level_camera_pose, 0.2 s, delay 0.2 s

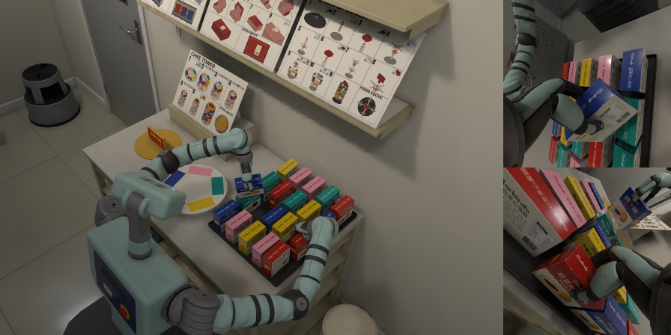R 211 1328 996, 15 98 14, -68 0 73, 41, tips 13 12 105, 17 65 105, 3 65 105. L -1 1213 1179, 17 94 31, -16 -29 94, 40, tips 13 -12 104, 18 -65 105, 4 -66 105. Base. Camera 1417, 1 69 72, 100 -1 0
R553832499515598514432500573041t500500500i500500500m500500500 L500803545517594531484471594040t500500500i500500500m500500500 B500500500

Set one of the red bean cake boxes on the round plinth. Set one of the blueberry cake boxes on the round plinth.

R552811499515598514432500573026t501514498i500491499m500494499 L489803548530587539531452582025t501485498i500509499m500506499
